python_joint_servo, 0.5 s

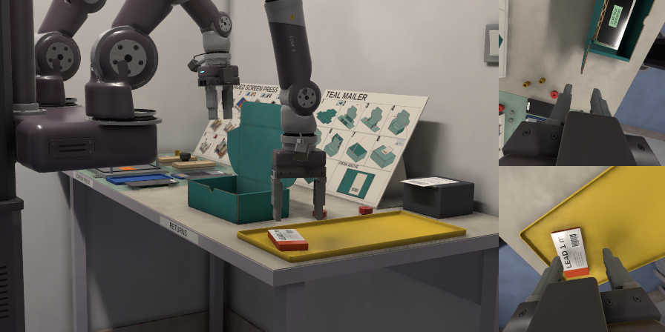R joints 17 30 29 109 1 12 -82, 375 -285 60, 1 0 -100, 90 -43 1, 70. L joints 3 27 15 89 8 49 -96, 494 185 210, 0 -11 -99, -100 -5 1, 34. Torso joints 727. Base. Camera -441 -1302 352, 56 81 -15, 82 -57 1
right.servo_j([0.299, 0.521, 0.502, 1.902, 0.013, 0.206, -1.439])
right.gripper.move(0.070)
left.servo_j([0.047, 0.477, 0.257, 1.556, 0.145, 0.861, -1.668])
left.gripper.move(0.034)
torso.move(0.727)
base.move(0.000, 0.000, 0.000)

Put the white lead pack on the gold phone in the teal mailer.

right.servo_j([0.297, 0.529, 0.500, 1.893, 0.010, 0.212, -1.435])
left.servo_j([0.047, 0.488, 0.254, 1.544, 0.145, 0.866, -1.667])
base.move(-0.027, 0.000, 0.000)
